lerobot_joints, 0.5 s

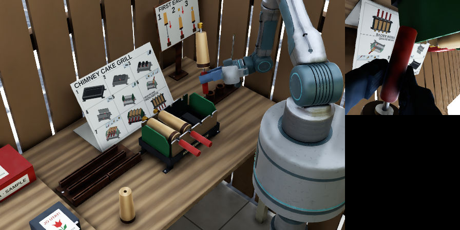R joints 58 59 117 -84 -70 26, 472 -266 206, 85 40 -33, -29 89 35, 22. Torso joints 318. Base. Camera -3 1202 1325, 29 -70 -65, -92 -38 0
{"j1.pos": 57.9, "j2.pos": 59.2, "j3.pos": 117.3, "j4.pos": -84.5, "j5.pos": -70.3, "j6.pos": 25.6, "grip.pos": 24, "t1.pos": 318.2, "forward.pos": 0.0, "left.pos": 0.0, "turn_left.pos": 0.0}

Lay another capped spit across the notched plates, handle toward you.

{"j1.pos": 56.6, "j2.pos": 52.8, "j3.pos": 121.4, "j4.pos": -98.8, "j5.pos": -67.9, "j6.pos": 48.7, "grip.pos": 0, "t1.pos": 318.2, "forward.pos": 0.1, "left.pos": 0.0, "turn_left.pos": 0.0}
